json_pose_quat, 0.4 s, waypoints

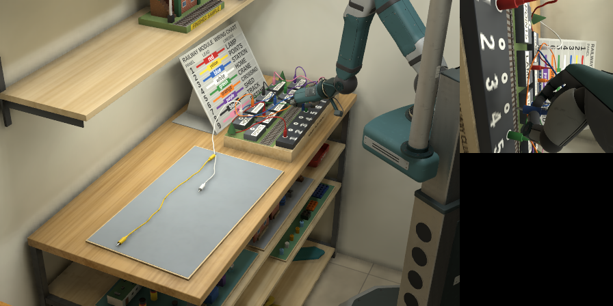R 528 100 931, 57 -35 -74, 59 81 7, 1, tips 17 34 106, 19 56 108, 7 45 63. Base. Camera -1199 1541 2102, 71 -47 -52, -55 -84 0
{"arm": {"position": [0.528, 0.100, 0.931], "rotation": [0.352, 0.301, 0.883, -0.079], "gripper": 0.001, "thumb": [0.017, 0.034, 0.106], "index": [0.019, 0.056, 0.108], "middle": [0.007, 0.045, 0.063]}, "base": [0.000, 0.000, 0.000]}

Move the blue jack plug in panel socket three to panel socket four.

{"arm": {"position": [0.537, 0.087, 0.933], "rotation": [0.350, 0.317, 0.877, -0.085], "gripper": 0.000, "thumb": [0.017, 0.038, 0.104], "index": [0.020, 0.051, 0.106]}, "base": [0.000, 0.000, 0.001]}
